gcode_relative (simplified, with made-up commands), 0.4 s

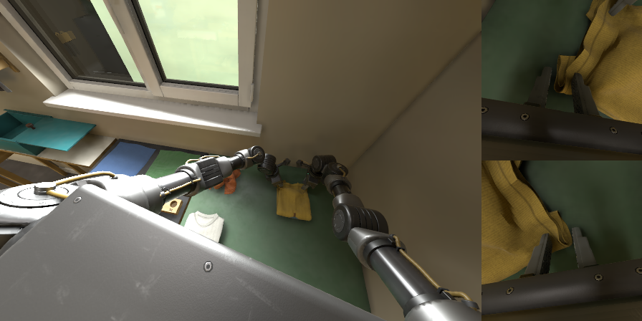R 632 -134 19, 0 8 -100, 100 -2 0, 30. L 601 -7 20, 24 -41 -88, -86 -51 0, 30. Base. Head 22 53. Camera 118 28 787, 56 23 -80, 38 -93 0

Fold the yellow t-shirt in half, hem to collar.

T1 G91 G1 X-2.5 Y0.5 Z-0.1 A0.0 B0.2 C0.0 S21.1
T2 G91 G1 X-1.9 Y-0.5 Z0.6 A0.0 B0.0 C0.0 S21.0
